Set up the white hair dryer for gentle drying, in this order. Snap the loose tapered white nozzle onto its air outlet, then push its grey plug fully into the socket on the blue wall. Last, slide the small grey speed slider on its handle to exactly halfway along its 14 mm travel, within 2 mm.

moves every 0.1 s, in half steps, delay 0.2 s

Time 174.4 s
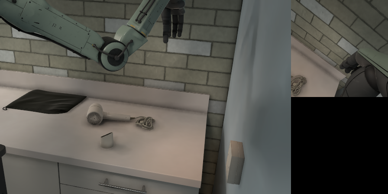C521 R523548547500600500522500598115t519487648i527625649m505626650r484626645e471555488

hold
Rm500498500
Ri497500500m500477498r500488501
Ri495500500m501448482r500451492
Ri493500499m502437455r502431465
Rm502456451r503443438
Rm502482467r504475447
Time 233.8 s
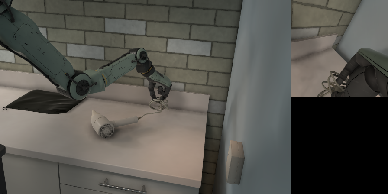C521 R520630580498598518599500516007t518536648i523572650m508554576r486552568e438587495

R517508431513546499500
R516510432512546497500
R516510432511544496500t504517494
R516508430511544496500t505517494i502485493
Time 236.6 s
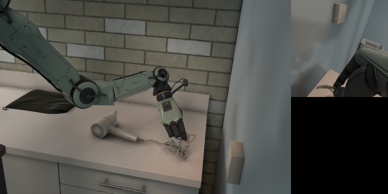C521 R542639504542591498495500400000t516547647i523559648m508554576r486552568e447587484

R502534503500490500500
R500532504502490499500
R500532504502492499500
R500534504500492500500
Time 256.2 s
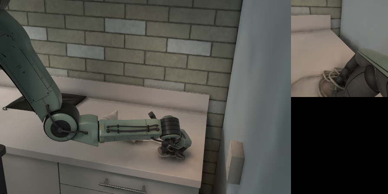C521 R528657511471586542583500556007t519539648i522575650m508554576r486551568e439600452

R497488499502526499500
hold
R500498500
hold
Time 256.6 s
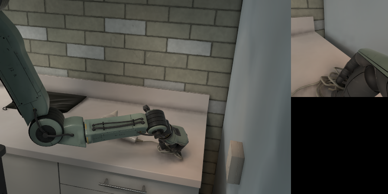C521 R528653511482586547593500536007t519539648i522575650m508554576r486551568e428605452

hold
hold
R501498497500504500500
R502492492498522501500t502522493i503478492
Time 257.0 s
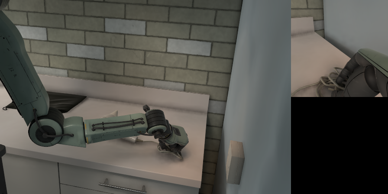C521 R528653511482586547593500536007t519539648i522575650m508554576r486551568e427605452

R503484486498540501500t502523492i503477492
R504480484499548498500t503523492
R505482481499550498500
R507484480500550500500
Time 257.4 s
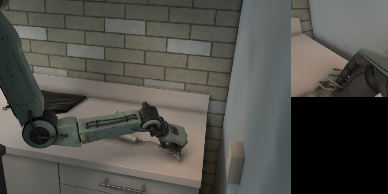C521 R529651509491586549599501516006t519539648i521575650m508554576r486551568e423607451

R508486479500550500500t503524492i504477491
R508486479499550498500
R508486479499550498500
R508488479498550501500
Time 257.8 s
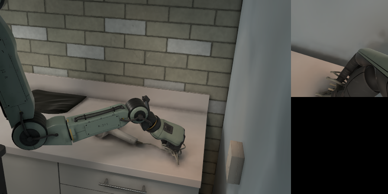C521 R531647505511586549597501477006t519539648i521574650m508554576r486551568e414608451

R511488479498550501500
R513488478498550501500
R512488477498550501500
R512488477498552501500
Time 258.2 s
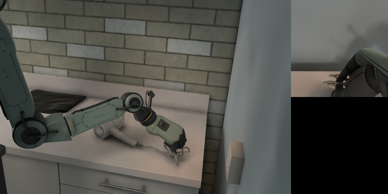C521 R534644499529586541582501442006t519539648i521574649m508554576r486551568e413608453

R513488478498552501500
R513490478498550501500
R513490478498546501500
R509494488498528501500
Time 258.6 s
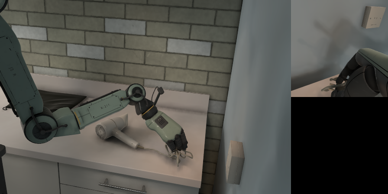C521 R537641493543586527553501415006t519539648i521574649m508554576r486551568e419607458

hold
hold
hold
R501494478498510501500
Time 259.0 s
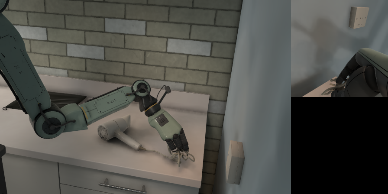C521 R539640491547586519538500408006t519539648i521574649m508554576r486551568e424605462

R505488457498520501500
R505486450500522500500
R503486450500522500500
R503486450500522500500
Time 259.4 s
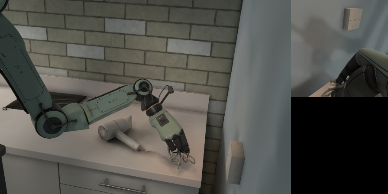C521 R540639485548587514529500404006t519539648i521574649m508554576r486551568e425604462

R505486450498522501500
R506486452498522501500
R506486452500522500500
R504486451500522500500
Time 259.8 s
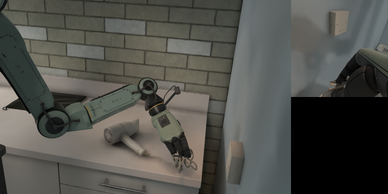C521 R540636473550587506513500401006t519539648i521574649m508554576r486551568e428604462

R504486451498522501500
R506484452498522501500
R506484452500524500500
R505486450500522500500
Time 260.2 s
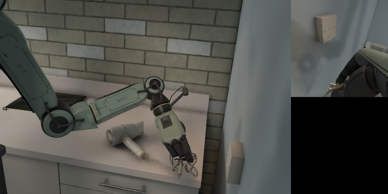C521 R541633462550587498496500400006t519539648i521574649m508554576r486551568e432602461

R505486450498522501500
R505486450498522501500
R506486455500520500500
R502490473500512500500
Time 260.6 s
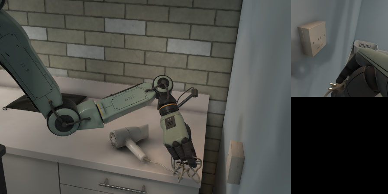C521 R543629450549587489479500402006t519539648i521574649m508554576r486551568e438600460

hold
hold
hold
hold
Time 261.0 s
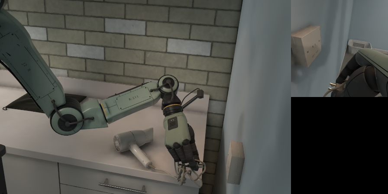C521 R543628445548587486471500404006t519539648i521574649m508554576r486551568e441599459

R502500499
hold
hold
hold
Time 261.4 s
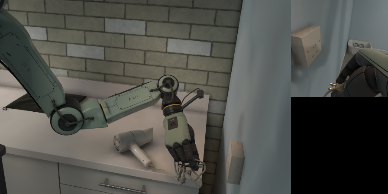C521 R543628445548587486471500404006t519539648i521574649m508554576r486551568e441599459

hold
hold
hold
hold
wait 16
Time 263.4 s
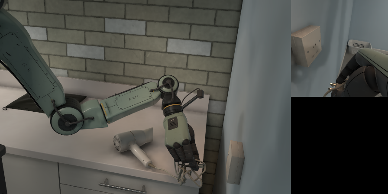C521 R543628445548587486472500404006t519539648i521574649m508554576r486551568e441599459

hold
R507476480499504503500
R513454460500506507500
R518448452501506509500
R516450453501506509500
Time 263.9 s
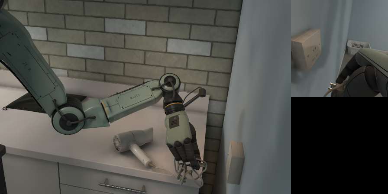C521 R544624443546587485470499405006t520539648i521574649m508554576r486551568e442598459

R518452456500506507500
R519456461500506507500
R518470471499504505500
R520480479498504504500
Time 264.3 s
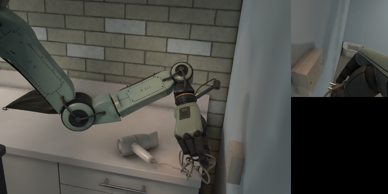C521 R548614432540590484466498406006t520539648i521574649m508554576r486551568e451593457

R522490487
R521496492500500500500
R512500497
hold
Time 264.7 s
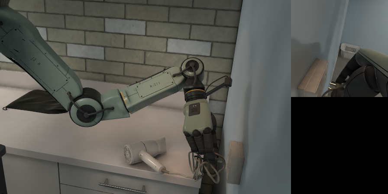C521 R552610428537591482464497407006t520539648i521574649m508554576r486551568e458589455

hold
R498498501
hold
hold
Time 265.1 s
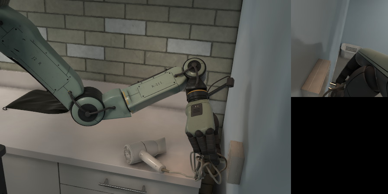C521 R553610428537591482464497407006t520539648i521574649m508554576r486551568e459588455

R499498503
hold
hold
hold
hold
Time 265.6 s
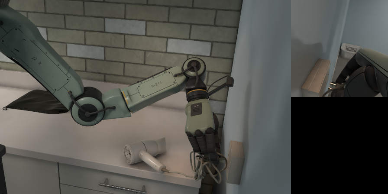C521 R553610428538591482464497407006t520539648i521574649m508554576r486551568e459588455

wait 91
R507498500
R514496501
R516496500
R512498497
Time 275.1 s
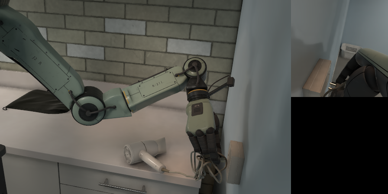C521 R554610428538591482464497407006t520539648i521574649m508554576r486551568e459588455

R507498496
R503498498
R502498496
hold
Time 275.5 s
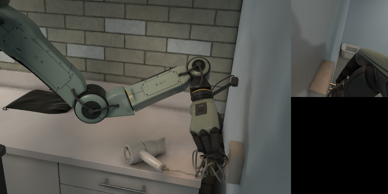C521 R556610428537591482464497407006t519539648i521574649m508554576r486551568e461586455

R501500495
R501500495
R502500492
hold
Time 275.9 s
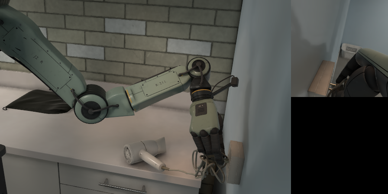C521 R556610427537591482464497407006t519539648i521574649m508554576r486551568e461586455

R499500498
R500502500
R503502501
R504502502
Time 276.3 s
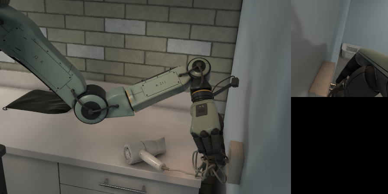C521 R557610427538591482464497407006t518538648i521574649m508554576r486551568e461586455

R505502501
R504500500
R504498500
hold
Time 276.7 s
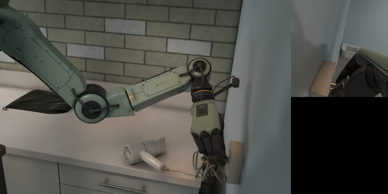C521 R557610427538591482464497407006t518539648i521574649m508554576r486551568e462586455

hold
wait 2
R505498501
R507498500499502498500
R508496502
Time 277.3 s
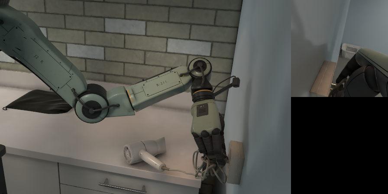C521 R557610427537591482464497407006t518539648i521574649m508554576r486551568e462585455

R510496501501502497500
R510496501500502496500
R511496503
R513498502
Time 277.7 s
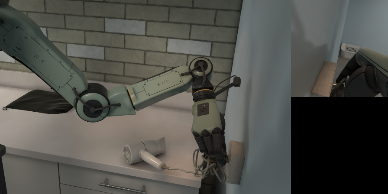C521 R558609427538591482462497408006t517540648i521575650m508554576r486551568e463585455

R513498502500500496500
R512498500
R510498501
hold
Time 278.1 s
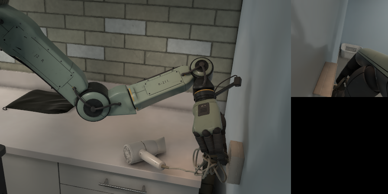C521 R559609427539590481461497408005t515540647i521576650m508554576r486551568e463584455

hold
R509498504499502498500
R510498506500504496500
R511498507499504494500
R511498507499504494500
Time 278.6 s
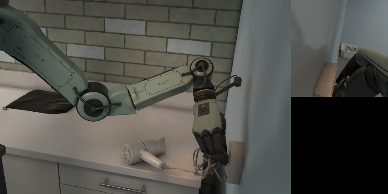C521 R559609427540590480460497409005t514541647i521576650m508554576r486551568e463584456

R510496506499502494500
R510496506499500494500
hold
hold
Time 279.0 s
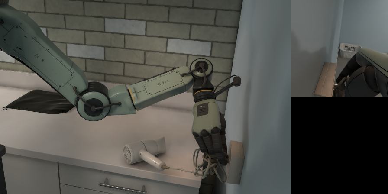C521 R559609427542588478457498410004t513542647i521577650m508554576r486551568e463584456

R507498503501492497500
R503500501501486497500
R499500503501484497500
R499498503499484498500
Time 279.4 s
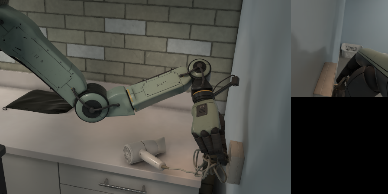C521 R559609427544588479460498408004t514542647i521577650m508554576r486551568e462585456

R500498504
hold
hold
R501498506502498499500t505518493i504476492m500500501
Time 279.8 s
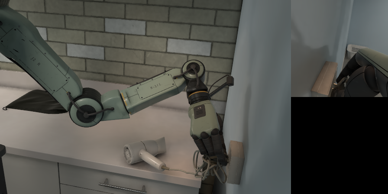C521 R558610427545587482468498405005t517542647i521577650m508554576r486551568e458589455

Rt504508497i502486496m500501504r500498505
Rt503496500i500497499m500497508r500499506
R502498508500498500500t503492501i500502500m500498511r500497509
R501498506497490499500t503492502r500499507
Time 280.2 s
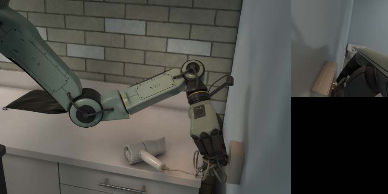C521 R558610427546587483468498405006t517541647i521577650m508554579r486550571e458589455

R500498504494480501500t503492502m500501505r500499505
R497500502494476501500t504494502i500498500
R497500502494478501500t504495501
Ri500497500
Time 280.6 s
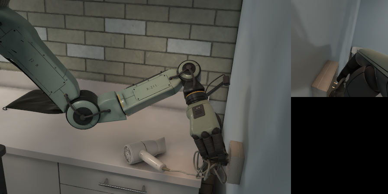C521 R558609428546587485478495403014t518534649i520581650m508552589r487548579e455591455

Rt502499500i500496499
Rt501500500
R500500500500498500500t501501500
Ri500495499
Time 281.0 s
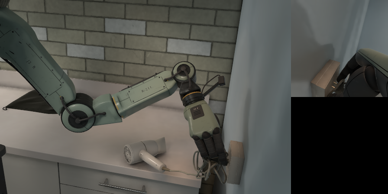C521 R558609428547587487485493401017t521531649i520581650m508553589r487548580e452593454

Rt500504499i501495499
Rt499508498i501492498m500500497r500501497
Rt500512497i502489497m500500496r500500496
R499500503497498499500t501517495i503481495m500500496
